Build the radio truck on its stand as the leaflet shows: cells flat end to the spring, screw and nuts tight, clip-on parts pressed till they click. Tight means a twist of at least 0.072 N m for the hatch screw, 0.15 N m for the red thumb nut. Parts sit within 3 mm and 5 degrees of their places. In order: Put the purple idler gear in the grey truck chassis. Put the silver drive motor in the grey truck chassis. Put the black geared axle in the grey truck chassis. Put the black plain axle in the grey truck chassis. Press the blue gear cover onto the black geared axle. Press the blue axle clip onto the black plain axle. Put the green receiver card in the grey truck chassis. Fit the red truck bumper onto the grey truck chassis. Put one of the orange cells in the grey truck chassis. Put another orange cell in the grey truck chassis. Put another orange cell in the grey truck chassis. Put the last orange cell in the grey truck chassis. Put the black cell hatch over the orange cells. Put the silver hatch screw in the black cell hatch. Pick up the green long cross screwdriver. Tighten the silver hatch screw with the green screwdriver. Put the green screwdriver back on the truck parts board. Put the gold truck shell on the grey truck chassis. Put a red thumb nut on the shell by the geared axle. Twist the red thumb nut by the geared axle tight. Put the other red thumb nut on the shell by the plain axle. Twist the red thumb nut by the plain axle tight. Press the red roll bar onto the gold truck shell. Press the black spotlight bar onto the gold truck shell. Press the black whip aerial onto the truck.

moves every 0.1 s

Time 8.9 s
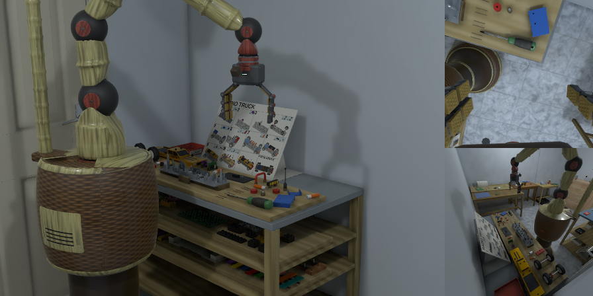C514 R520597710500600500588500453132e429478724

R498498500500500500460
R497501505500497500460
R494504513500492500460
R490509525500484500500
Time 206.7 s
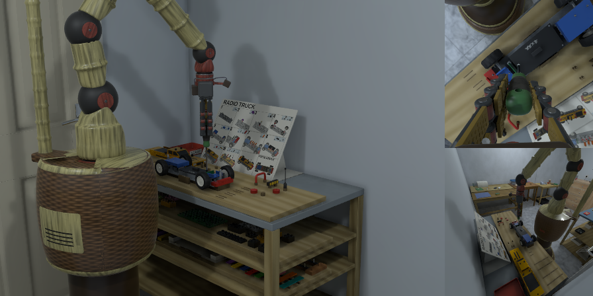C514 R484619786500600500489500599031e420479742

R499501499500559500500
R499501500501561500500
R499501500501562500500
R500501500501562500500
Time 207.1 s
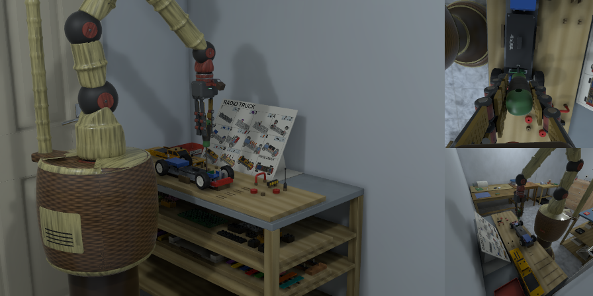C514 R484619786500600499574500568031e420479743

R500501499501562500500
R500501499501563500500
R499501499501563499500
R499501499501563499500
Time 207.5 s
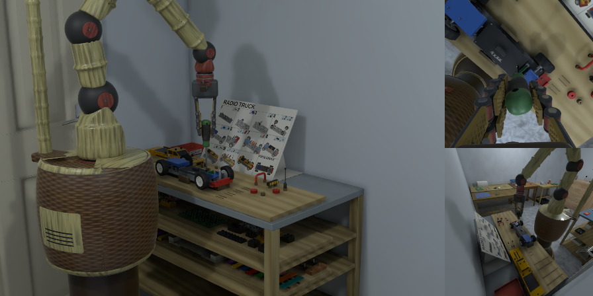C514 R485619786500600500600500499032e420479743

R499501499501563500500
R499501499501563500500
R500501499501563500500
R499501499500562500500
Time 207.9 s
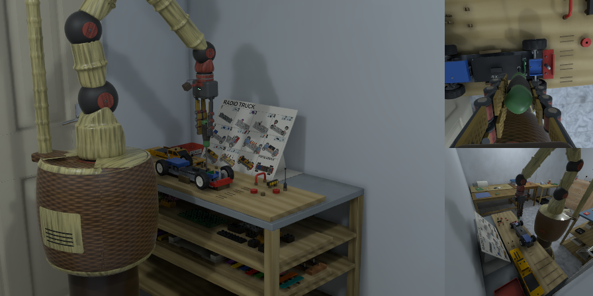C514 R485619786501600500556499417032e420479743

R499500499500562500500
R499500499501562501500
R499500499501562501500
R498500499501558500500
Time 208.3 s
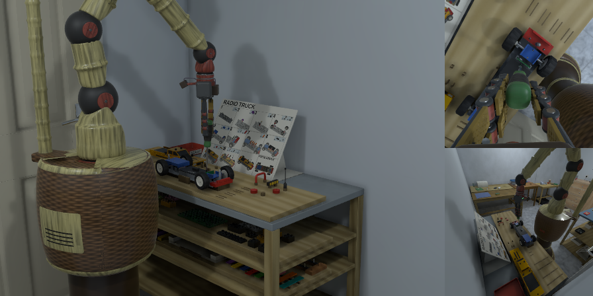C514 R485619785500600500474500403029e420479743

R498500499500538500500
hold
R499500499501504501500
hold
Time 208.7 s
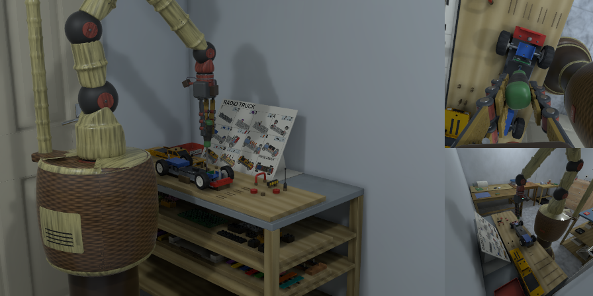C514 R485619785500600500453500412028e420479743

hold
hold
hold
hold
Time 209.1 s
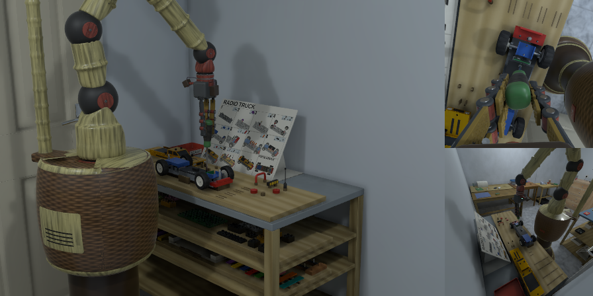C514 R485619785500600500453500412028e420479743

hold
hold
hold
hold
hold
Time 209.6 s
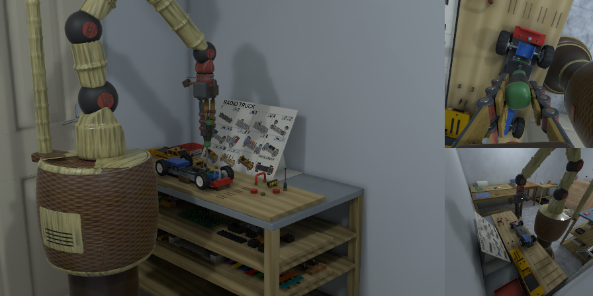C514 R485619785500600500453500412028e420479743

hold
hold
hold
R499500500500501500500
hold
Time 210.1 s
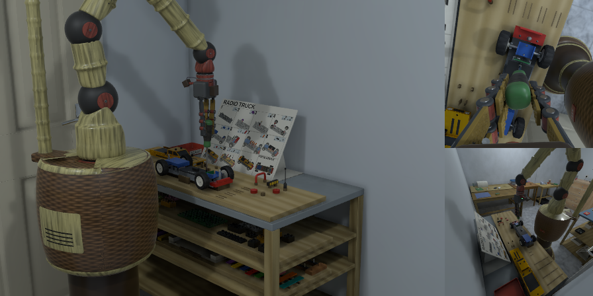C514 R485619785500600500453500412028e420479743

hold
hold
hold
hold
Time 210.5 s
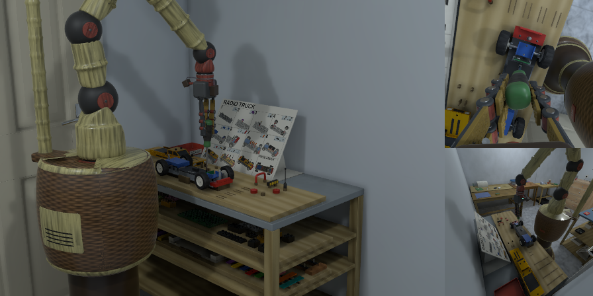C514 R485619785500600500453500412028e420479743

hold
hold
hold
hold
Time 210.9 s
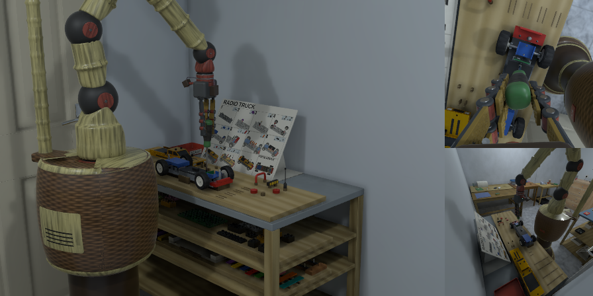C514 R485619786500600499453499412028e420479743

hold
hold
hold
hold
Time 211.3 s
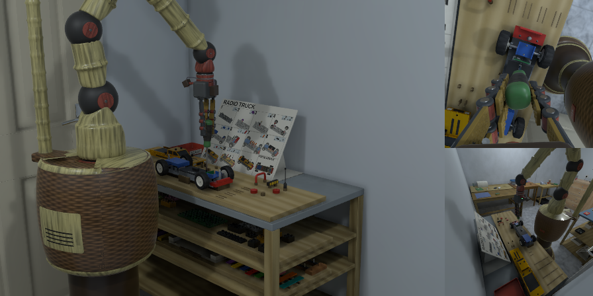C514 R485619785500600499453499412028e420479743

hold
hold
hold
hold
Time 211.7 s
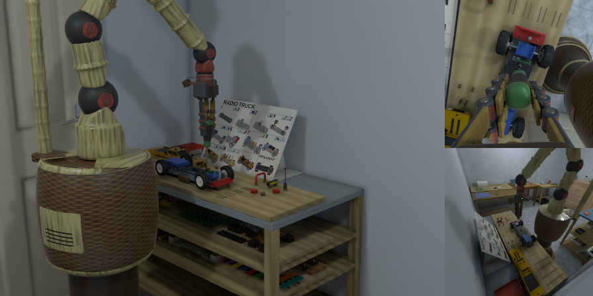C514 R485619785500600500453500412028e420479743

hold
hold
hold
hold
hold
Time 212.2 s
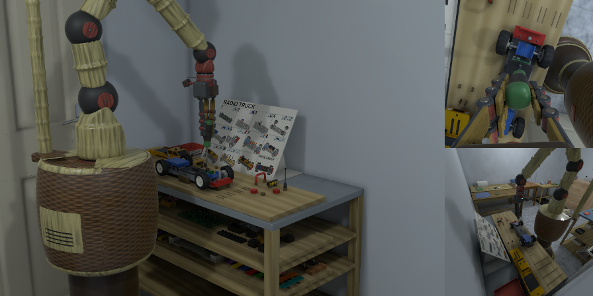C514 R485619785500600499453500412028e420479743

hold
hold
hold
hold
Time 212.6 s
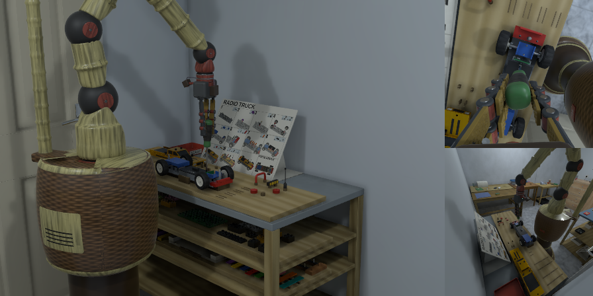C514 R485619786500600499453499412028e420479743

hold
hold
hold
hold
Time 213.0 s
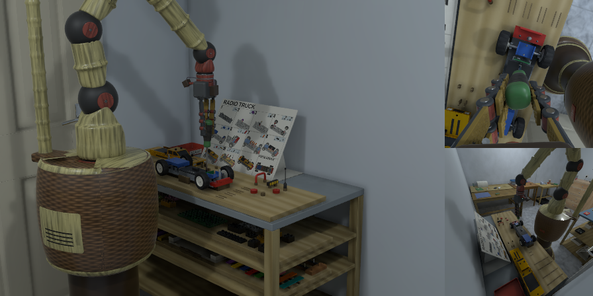C514 R485619786500600499453499412028e420479743

hold
hold
hold
hold
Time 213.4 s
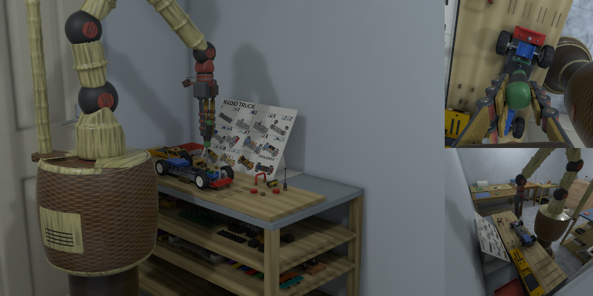C514 R485619785500600499453500412028e420479743

hold
hold
hold
hold
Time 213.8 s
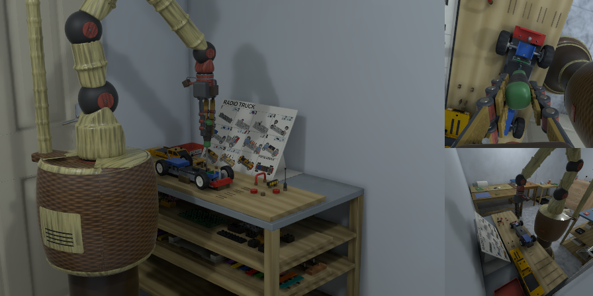C514 R485619785500600499453500412028e420479743

R500500499501494500500
R500498499501490500500
R499490499500491500500
R500478499500495500500
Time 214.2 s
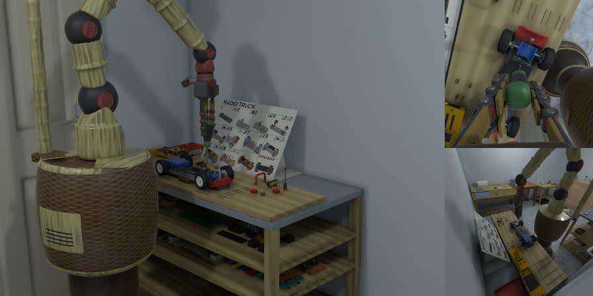C514 R485618785500600500461500408028e420479742

R502464496500493499500
R504458491500487498500
R507469485499477497500
R511486481499470497500
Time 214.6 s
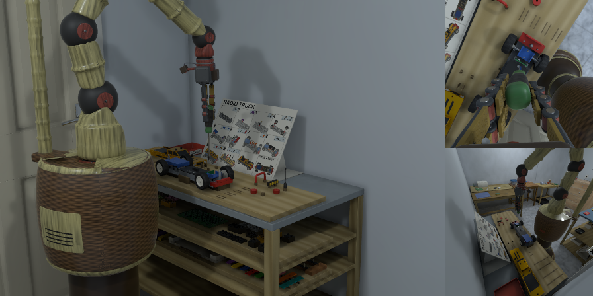C514 R486604782503600500480501402028e411476736

R513500479499466496500
R514506479500465495500
R512508478500464495500
R511508477501465495500
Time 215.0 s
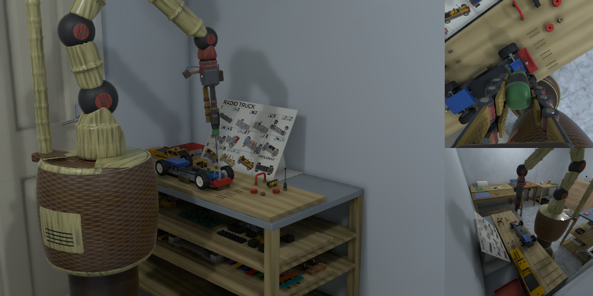C514 R492606774508600503529501404028e410476734

R512507478501465495500
R512507479502465496500
R512508479502464496500
R512508479503464497500
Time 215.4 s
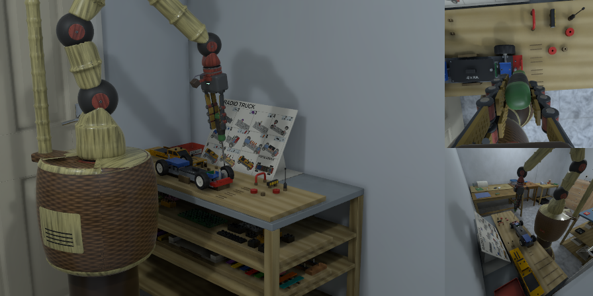C514 R497610765510599512572501430028e412477733

R511508478503465497500
R511507478504465497500
R511507479504464498500
R511507479504464499500
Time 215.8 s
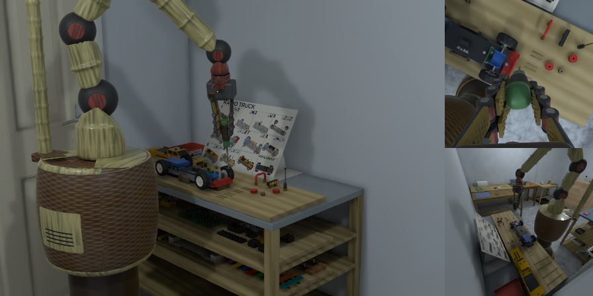C514 R502614756505597522596501474028e420479731

R512508479504465499500
R511508479505465499500
R510507479505464500500
R510508479504465501500
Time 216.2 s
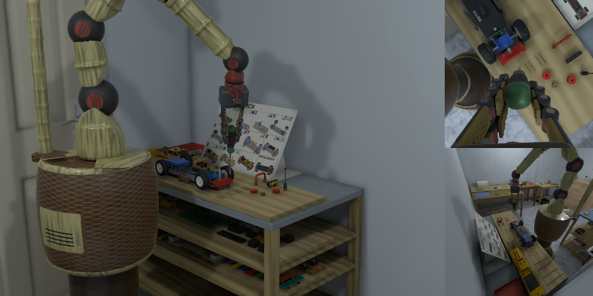C514 R507617749495596528598500518028e433483729

R510512479504465501500
R510516479503467501500
R507521484502475501500
R503524490501484501500
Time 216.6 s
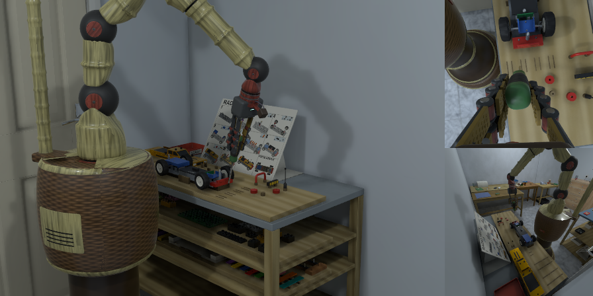C514 R512625740478594526577500564028e449490726

R499521496501492500500
R499514498
R505510493
R512510486
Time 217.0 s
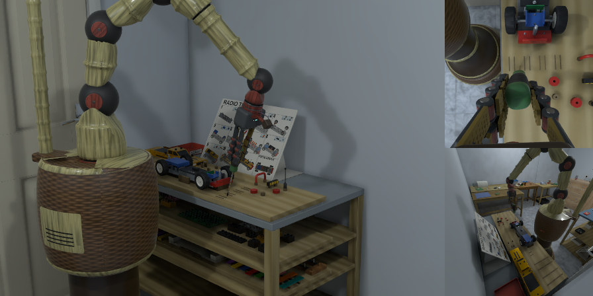C514 R513632738476594525572500569028e455495725

R520517478
R523524475
R521531475
R519533478
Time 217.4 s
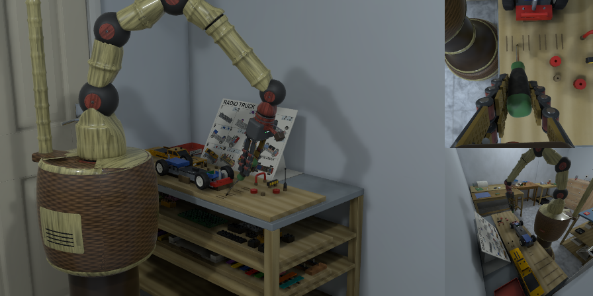C514 R523641728475593526572500569029e466503720

R515536481
R512537484
R509534489
R505529492
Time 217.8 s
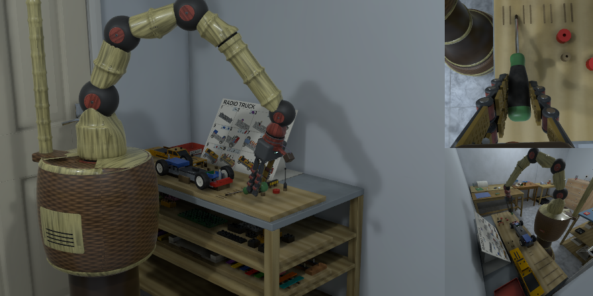C514 R528654722475593526572500569029e476514716

R503523495
R501517497
R500509499
R499503499
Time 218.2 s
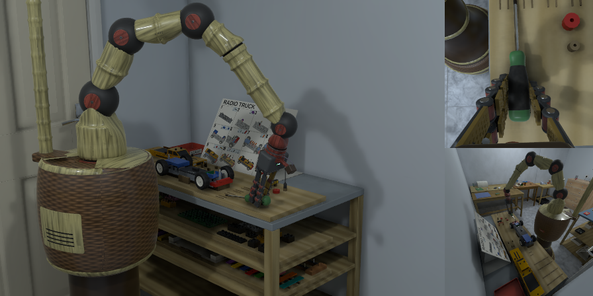C514 R530664721475593526572500569029e480519715

hold
hold
R499499500499500499516
hold
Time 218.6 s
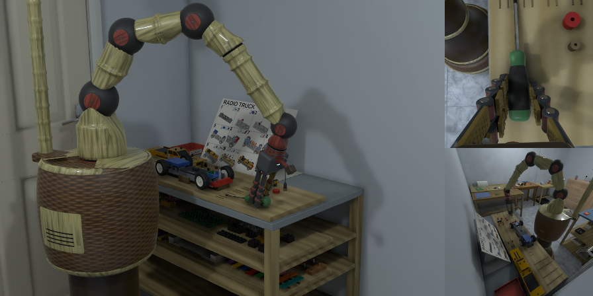C514 R530664721475593526572500569028e480519715

hold
hold
hold
hold
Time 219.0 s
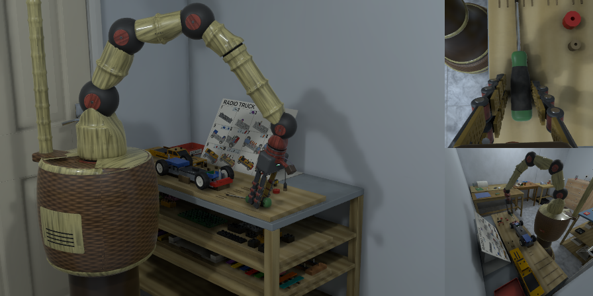C514 R530664721476594525572500569041e479519715

R498498499
hold
hold
hold
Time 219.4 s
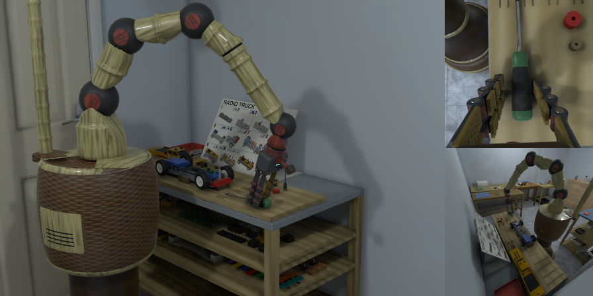C514 R530664721476594525572500569045e479519715

hold
hold
hold
hold
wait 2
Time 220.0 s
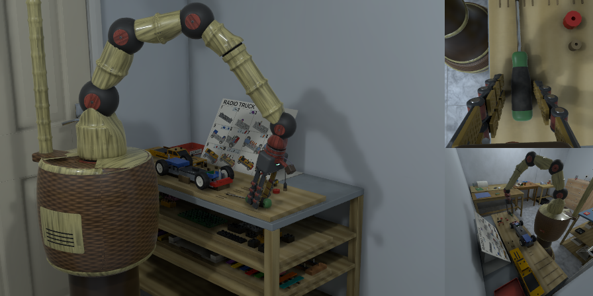C514 R530664721476594525572500569045e479519715

hold
R501491498
R503482496
R503474495
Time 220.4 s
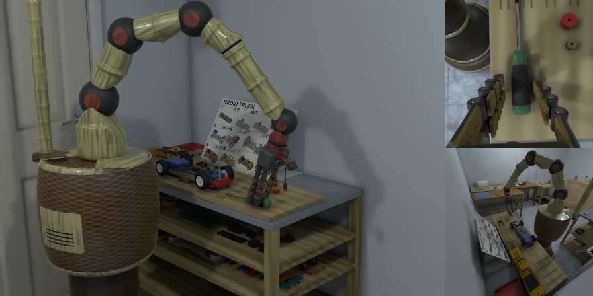C514 R531661720476594525572500569045e478517715

R500471498
R495465508
R490461520499500499540
R481469534498500498540
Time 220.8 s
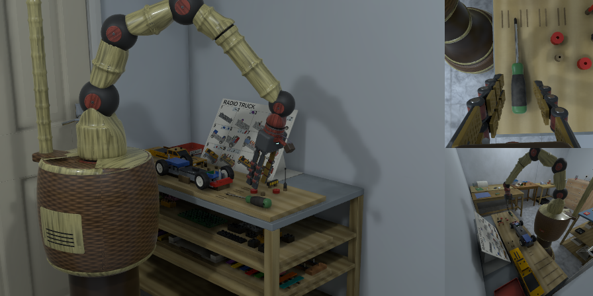C514 R529646725477594524572500569045e471508718

R476482543498500498540
R473493548498500499540
R474498548498500499540
R473500549498500498540
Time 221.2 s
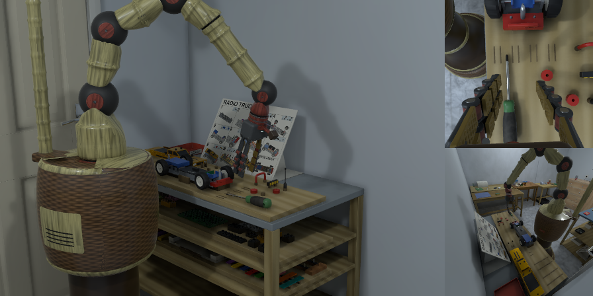C514 R518644745480596520572501569056e462501728

R473499549499500498540
R472499549499500498536
R473500548499500498500
R473500548498500498500
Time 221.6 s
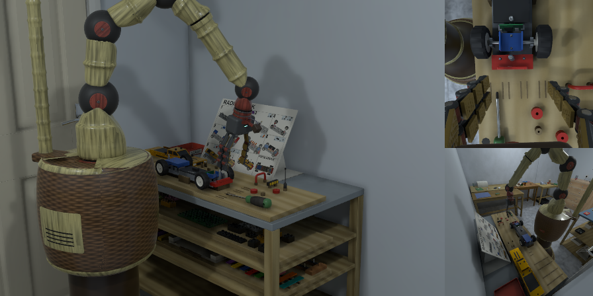C514 R509644762483597518572500569087e454497739

R474499549498500498500
R473499549499500498500
R473500549499500498500
R473500549499500498500
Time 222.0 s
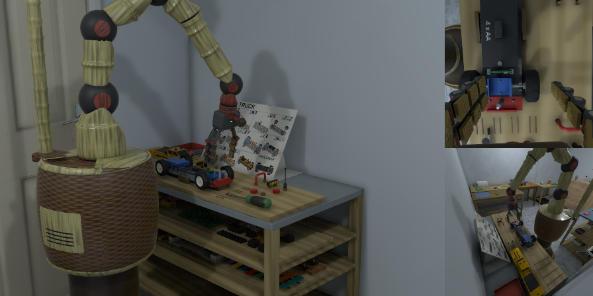C514 R497645786486598514573501569096e447495748

R474499549499500498500
R474499549499500498500
R474499549499500498500
R473500549499500498500
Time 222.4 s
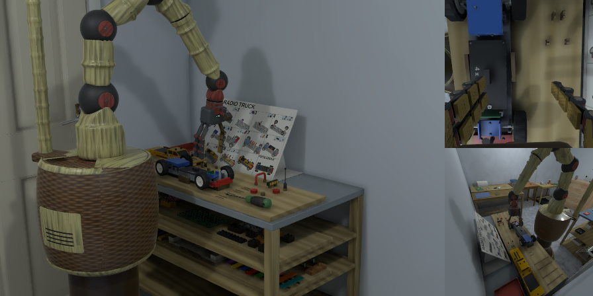C514 R486645806489599511573501569096e441494758

R474499550499500498500
R474499550499500498500
R474499550499500498500
R474500549499500498500
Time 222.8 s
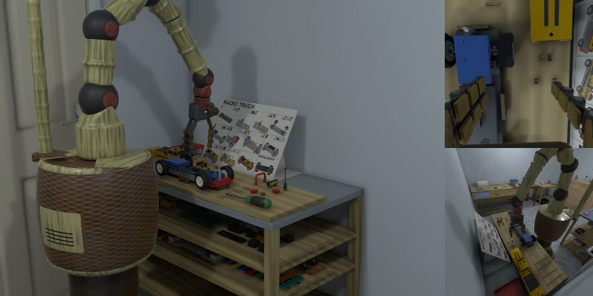C514 R475645827493599508573500569096e436495769

R474500549499500498500
R474500549499500498500
R474499550499500498500
R475500549499499498500
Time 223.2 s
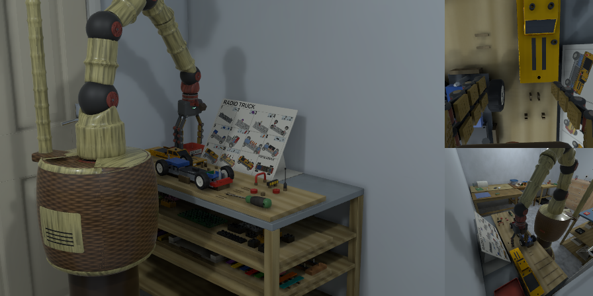C514 R465646845496600505573500569096e431499781

R475500549499499498500
R475500549499500499500
R475501548499500499500
R476507546499500498500
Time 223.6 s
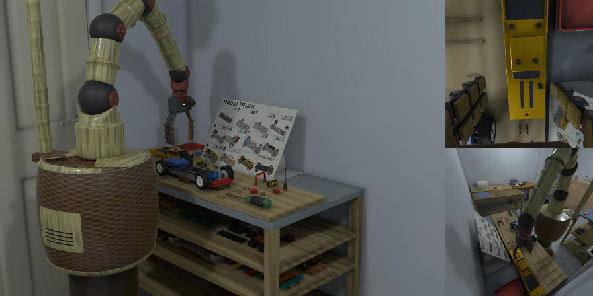C514 R454647868499600501572500569096e426505794

R478515541499500498500
R485520528
R493521514500500500500
R499513503
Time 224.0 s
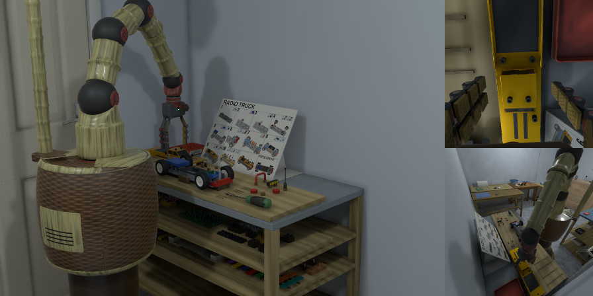C514 R448656879500600499573501569096e423513805

hold
R500498498
hold
hold
